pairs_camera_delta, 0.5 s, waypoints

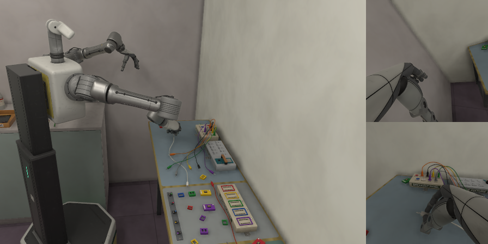R -61 67 1886, -4 56 83, 100 5 2, 0, tips 18 40 122, 20 61 123, 7 47 70, -11 45 62. L -365 -371 2076, -6 90 42, -72 26 -64, 104, tips 9 10 133, 25 -112 135, 7 -113 135, -11 -113 131. Base. Camera 901, 5 -90 -42

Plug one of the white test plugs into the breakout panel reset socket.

R: position x=+3 y=-17 z=-6 rotation rx=-2.0 ry=-0.7 rz=-1.2 thumb thumb_x=+1 thumb_y=+9 thumb_z=-4 index index_x=+1 index_y=-9 index_z=-4 middle middle_x=+0 middle_y=+2 middle_z=-3 ring ring_x=+0 ring_y=+2 ring_z=-1 | L: position x=+0 y=+0 z=+0 | base forward=+0 left=+0 turn_left=+0.0
